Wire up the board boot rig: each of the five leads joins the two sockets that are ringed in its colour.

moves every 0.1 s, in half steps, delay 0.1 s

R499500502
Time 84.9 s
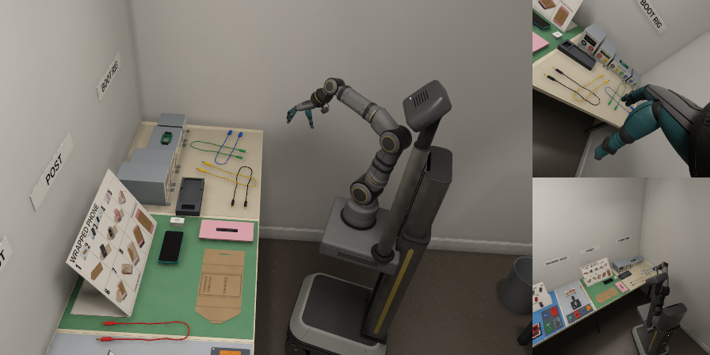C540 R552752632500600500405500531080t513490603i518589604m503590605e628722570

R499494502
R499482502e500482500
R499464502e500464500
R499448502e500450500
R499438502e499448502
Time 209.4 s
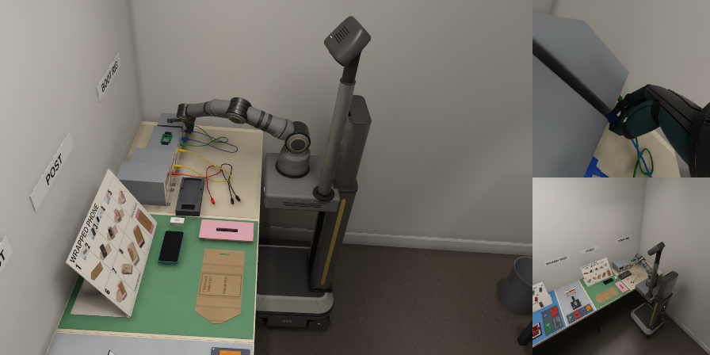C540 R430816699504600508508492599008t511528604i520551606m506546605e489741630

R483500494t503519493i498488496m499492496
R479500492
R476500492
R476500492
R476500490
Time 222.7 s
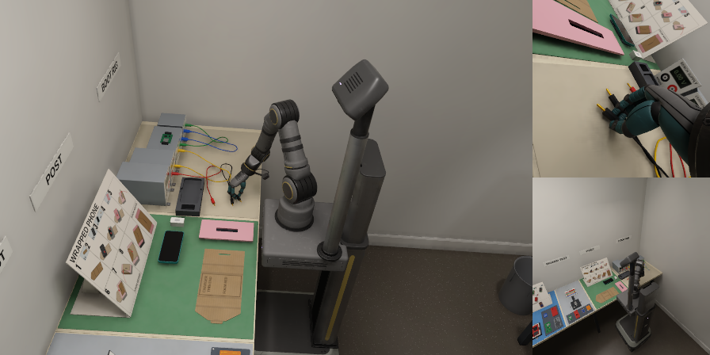C540 R491824600503600501411503455006t513529604i521549605m505547605e530709578

R486392510509518478500
R483370513510522473500
R479356515509526470500
R474352522507534467500
R468362532506542468500
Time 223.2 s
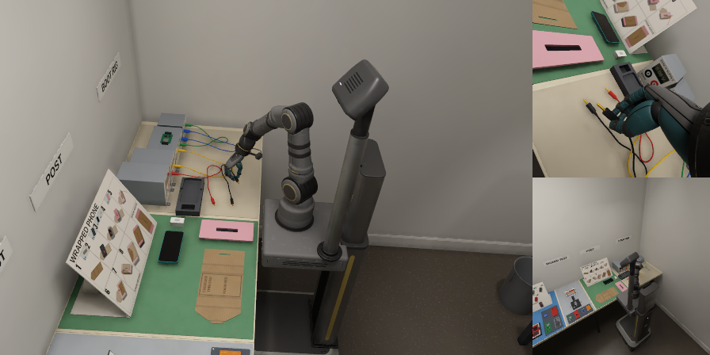C540 R488795603523597505407523472006t513529604i520549606m505547605e541700559

R458400544502554475500
R449442555498566485500
R443478561494574494500
R441494564496576500500
R443500564497574501500
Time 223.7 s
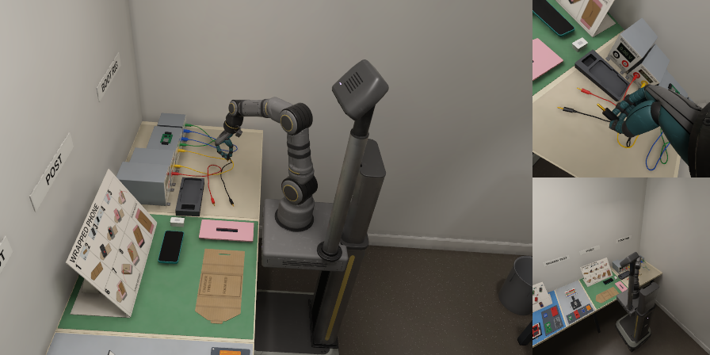C540 R478782614533594489408535517006t513529604i520549606m505547605e536702562

R443502564497574501500
R443502564498574503500
R443502564498574503500
R443500564498574503500
R444500562498574503500
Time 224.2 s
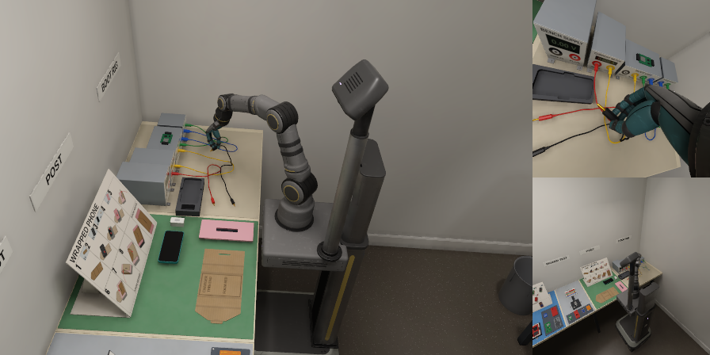C540 R465782627521593471431535563006t513529604i520549606m505547605e524707569

R444500562500576504500
R445504560500574504500
R444520559506574506500
R448542557512570507500
R451582547525558509500
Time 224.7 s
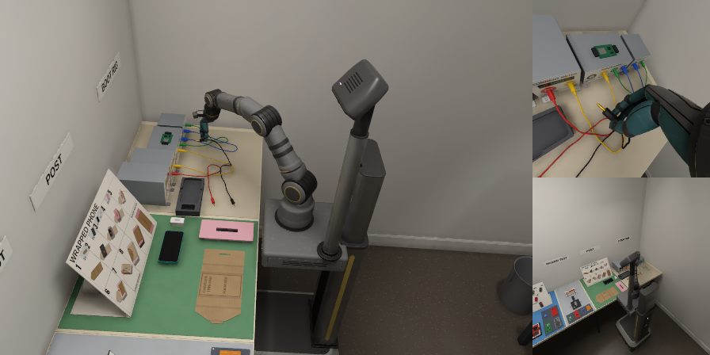C540 R452785640499594467475532591006t513529604i520549606m505547605e511716574

R461614535537544509500
R471628524541530507500
R478618517539522506500
R483596513531516503500
R487570509522512502500
